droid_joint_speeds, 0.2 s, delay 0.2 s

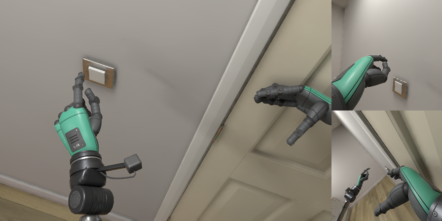R joints 48 28 -27 118 -106 59 -108, 431 51 1316, -24 93 -27, 97 25 3, 96, tips 15 -12 123, 21 106 124, 4 106 125, -13 107 122, -28 104 102. L joints -12 60 25 117 28 -24 78, 542 415 1247, 83 -36 -43, -56 -55 -62, 0, tips 33 -78 95, 29 -110 121, 5 -40 64, -10 -38 59, -22 -37 55. Torso joints 363. Camera 85 465 1915, 52 -25 -82, -19 -97 17

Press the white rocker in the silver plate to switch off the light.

[0.00, 0.00, 0.00, 0.00, 0.00, 0.00, 0.00, 0.00, 0.000, 0.000, 0.000, 0.000, 0.000, 0.000, 0.000, 0.000, 0.000, 0.000, 0.000, 0.000, 0.000, 0.000, 0.000, 0.34, 0.38, -0.81, -0.62, -0.10, 0.84, -0.26, 1.00, 0.000, 0.000, 0.000, 0.000, 0.000, 0.000, 0.000, 0.000, 0.000, 0.000, 0.000, 0.000, 0.000, 0.000, 0.000, 0.000]
